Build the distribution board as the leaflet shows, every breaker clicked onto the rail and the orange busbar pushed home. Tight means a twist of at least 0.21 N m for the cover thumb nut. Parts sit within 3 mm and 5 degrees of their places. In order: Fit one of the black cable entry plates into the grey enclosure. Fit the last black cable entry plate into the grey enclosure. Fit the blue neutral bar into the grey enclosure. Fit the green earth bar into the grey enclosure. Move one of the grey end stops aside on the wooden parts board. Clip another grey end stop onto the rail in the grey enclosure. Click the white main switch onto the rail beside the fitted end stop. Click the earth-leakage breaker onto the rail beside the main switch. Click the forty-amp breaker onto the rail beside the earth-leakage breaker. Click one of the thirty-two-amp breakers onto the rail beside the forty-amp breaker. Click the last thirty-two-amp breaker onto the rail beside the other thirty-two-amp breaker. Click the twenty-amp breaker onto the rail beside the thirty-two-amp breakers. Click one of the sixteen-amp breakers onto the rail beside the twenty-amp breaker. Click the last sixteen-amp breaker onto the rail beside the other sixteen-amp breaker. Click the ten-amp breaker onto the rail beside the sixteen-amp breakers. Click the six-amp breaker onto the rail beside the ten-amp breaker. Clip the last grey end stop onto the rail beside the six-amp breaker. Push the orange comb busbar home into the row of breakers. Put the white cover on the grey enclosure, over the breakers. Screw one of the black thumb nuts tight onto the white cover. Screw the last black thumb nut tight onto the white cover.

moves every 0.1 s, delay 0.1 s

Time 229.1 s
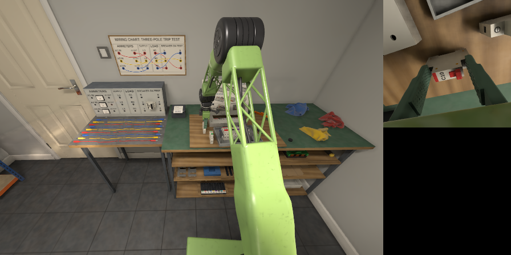C539 R520661459500600500501500400059e530515378 E503538

hold
hold
hold
hold
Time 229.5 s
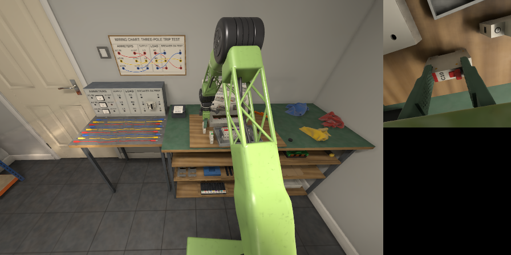C539 R520661459500600500502500400044e530515378 E503538

R500499500
R500492500500501500500
R502482500
R512472498
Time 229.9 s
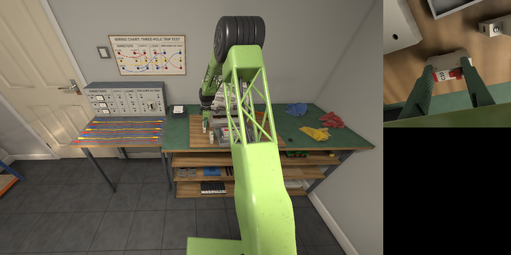C539 R520659458500600500501500400044e530515377 E503538

R523467496500499500500
R533466494
R539470493500499500500
R544474492
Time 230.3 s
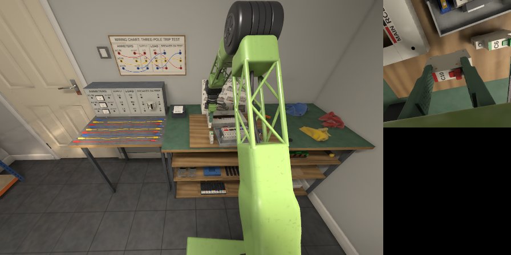C539 R531645457500600500502500400044e536507370 E503538

R546476492500498500500
R547478491
R547481491
R548483491500499499500
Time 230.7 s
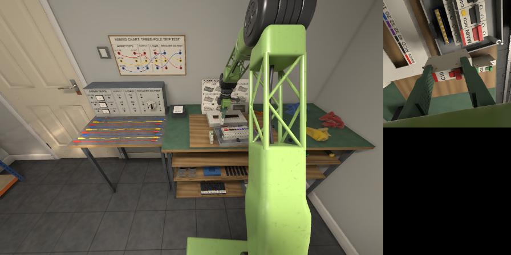C539 R554634452500600500504500400044e550500361 E503538

R549486491500498499500
R550489491500498500500
R551492491499498500500
R551498492
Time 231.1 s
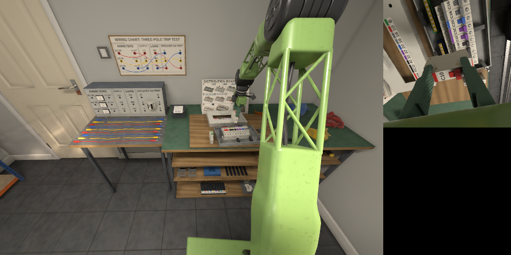C539 R573629449500600500507500400044e558498357 E503538

R550503491500499500500
R548511491500498500500
R545520492
R536531494500499499500
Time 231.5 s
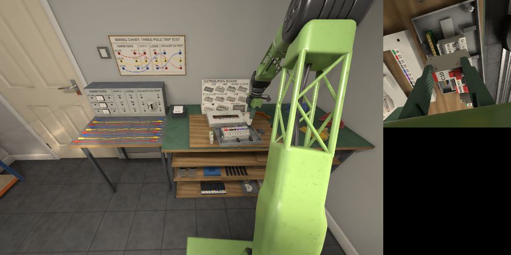C539 R594632445500600500509500400044e570498356 E503538

R525536495
R513534498
R506527499
R502518499
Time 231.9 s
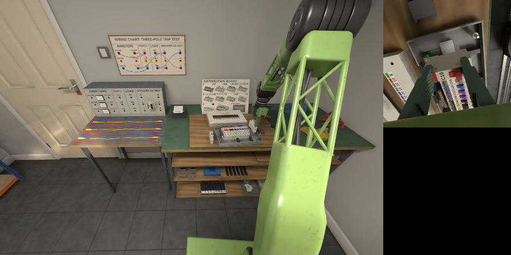C539 R604647443500600500510500400044e578504362 E503538

R501512500
R500506500
R500503500
R500501500
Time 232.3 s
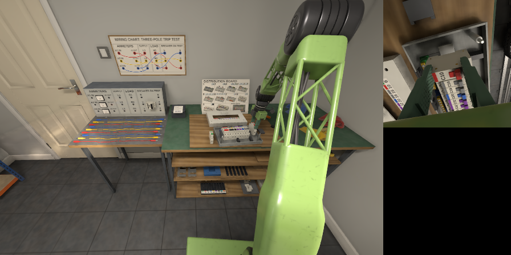C539 R604652443501600500510500400044e579507365 E503538

hold
hold
hold
R496503500
R491506499
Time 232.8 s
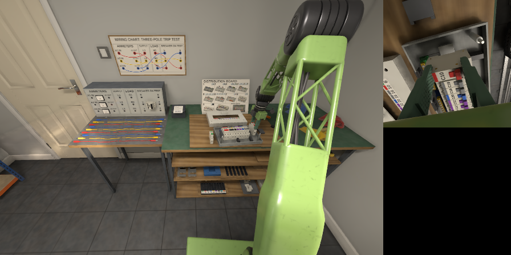C539 R604652443501600500510500400044e579507365 E503538

R489508499
R489508499
R491508499
R494507499
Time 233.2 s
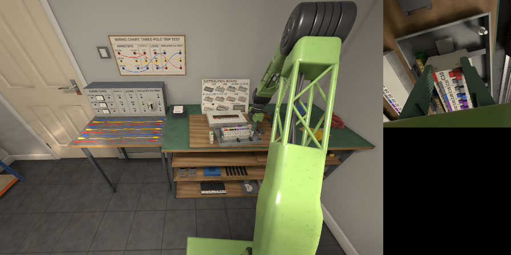C539 R599656443501600500510500400044e577508367 E503538

R497506500
R498506500
R499506500
R500506500
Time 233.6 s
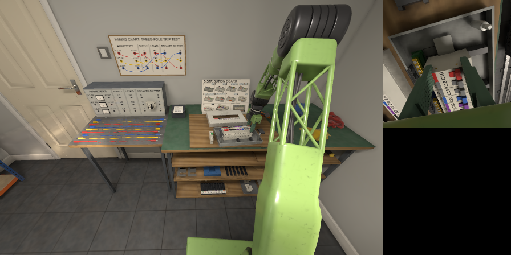C539 R598659443501600500510500400044e577509368 E503538

R500507500
R500509500
hold
hold
